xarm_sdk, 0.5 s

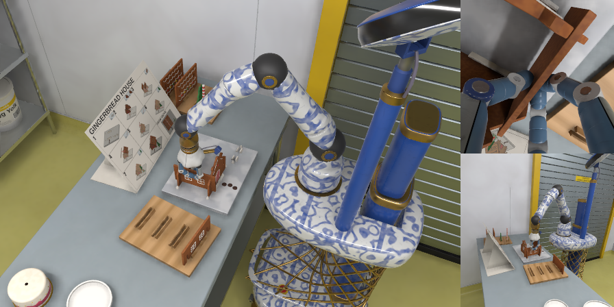R 467 124 98, -3 -8 -100, -3 100 -8, 4, tips 0 -13 147, 5 6 146, -7 5 145. Base. Camera 5 1003 1313, 23 -62 -74, -93 -38 3
arm.set_servo_cartesian([466.8, 124.2, 98.4, -175.2, -1.7, -178.6])
arm.set_gripper_position(22)
arm.move_thumb(0.0, -12.9, 146.7)
arm.move_index(5.4, 5.5, 145.9)
arm.move_middle(-7.1, 5.4, 145.0)
base.move(0.0, 0.0, 0.0)

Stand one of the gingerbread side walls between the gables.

arm.set_servo_cartesian([467.1, 123.7, 85.4, -175.2, -1.7, -178.6])
arm.set_gripper_position(0)
arm.move_thumb(0.0, -3.4, 142.2)
arm.move_index(-3.7, -2.6, 139.5)
arm.move_middle(0.0, -0.5, 140.1)
